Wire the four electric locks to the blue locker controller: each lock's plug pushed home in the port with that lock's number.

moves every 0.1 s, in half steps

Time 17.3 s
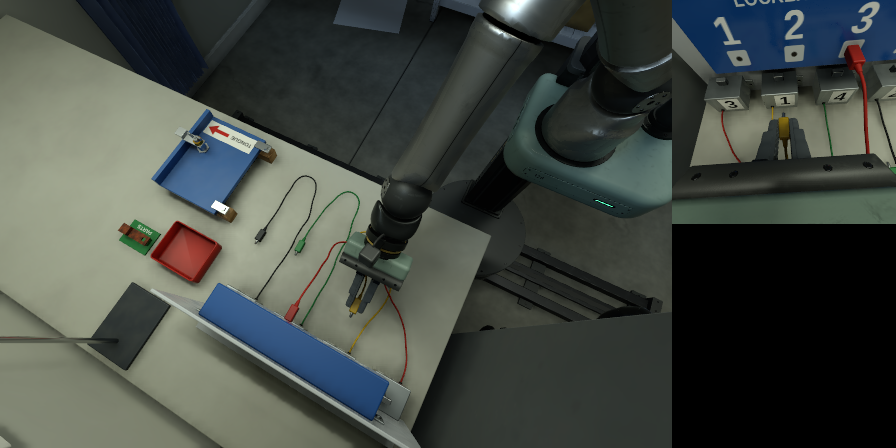C570 R501655266465567435412500547013e560544343

R523446425
R521454431
R516466448
R510476465
R504486482
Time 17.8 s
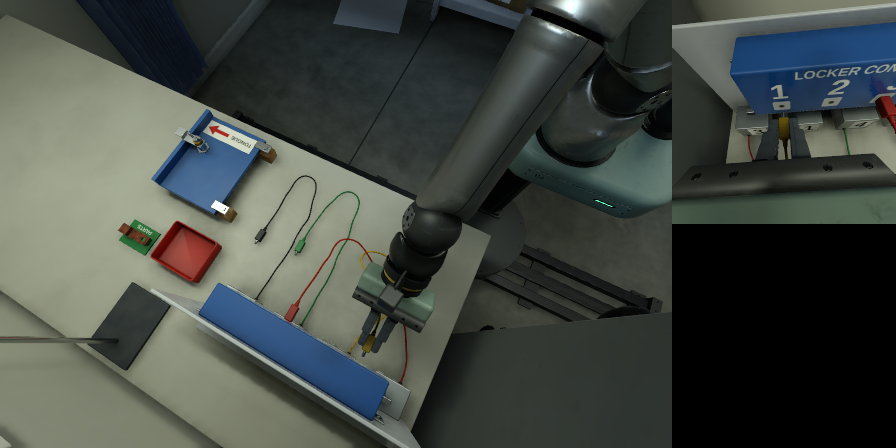C570 R506645251465567435412500548013e567541338

hold
hold
hold
hold
R499502496500502500500
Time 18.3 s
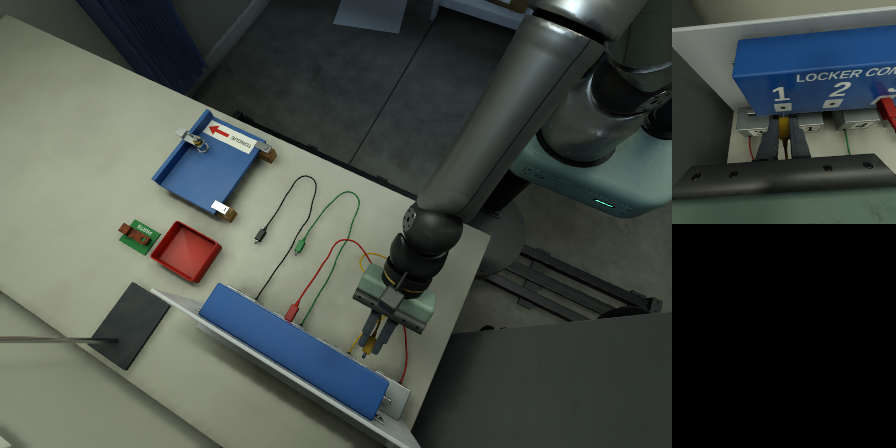C570 R506645251465567435412500547013e567540338

R496500491
R494500489
R492500488
R493500486
R493500486
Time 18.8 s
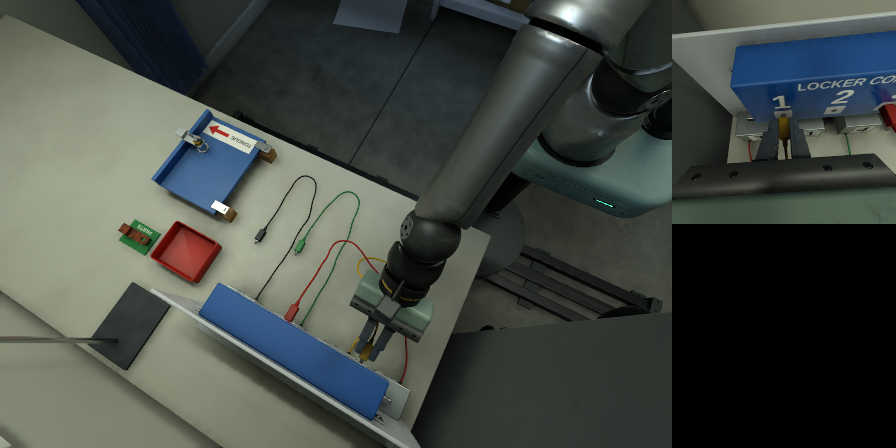C570 R505645248464568436412500548013e566542336

R490500481
R488500479
R488500479
R490500481
hold
R491500484
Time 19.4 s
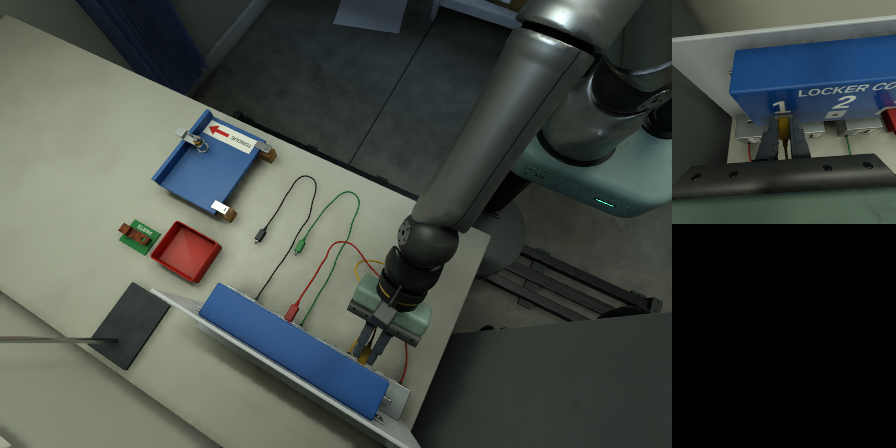C570 R504645247465568436412500548013e564543336

R496500491
R500500500
R502500502
hold
hold
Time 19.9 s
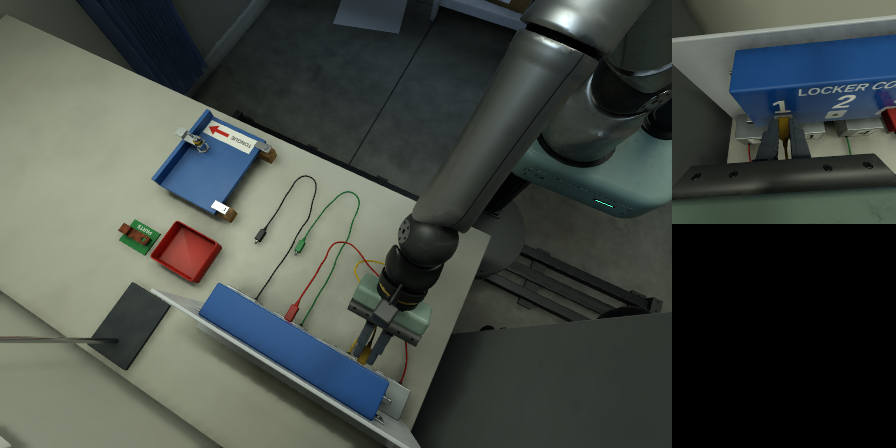C570 R504645247464567435412500548013e565542335

R502500502500500500513
hold
hold
hold
R501490506
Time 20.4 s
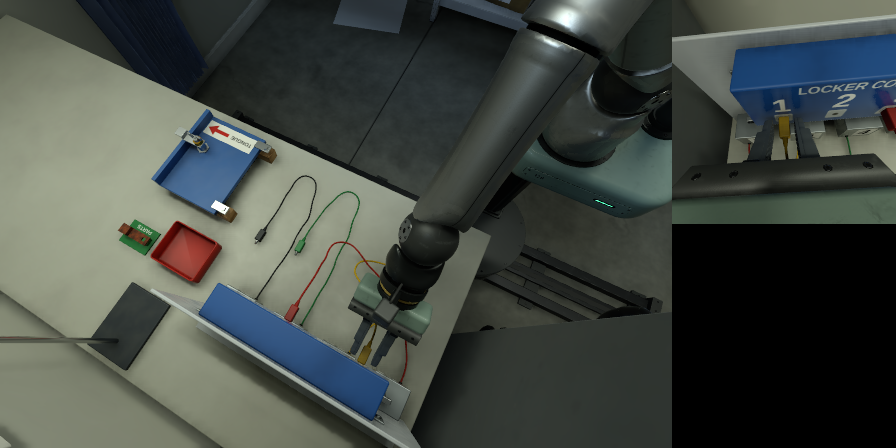C570 R504645247464567435412500548026e566542335

R503474515e497490540
R500462529e494490564
R490460545498498500500e485496587
R482460553
R465470566
